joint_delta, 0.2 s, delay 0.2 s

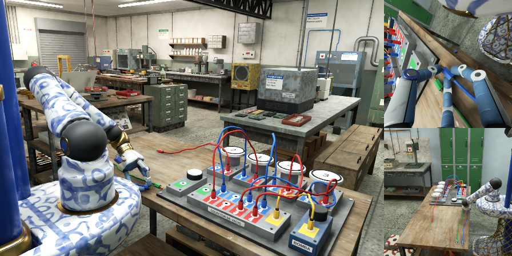R joints -90 64 -54 122 17 51 -64, 325 74 880, -1 -75 -67, 1 67 -75, 19, tips 0 -22 146, 14 7 146, -13 7 146. Torso joints 573. Base. Camera -281 -651 1363, 74 62 -26, 65 -76 3

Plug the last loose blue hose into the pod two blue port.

R493484487505488509499481t500513495i483491490m517491490 B500500500
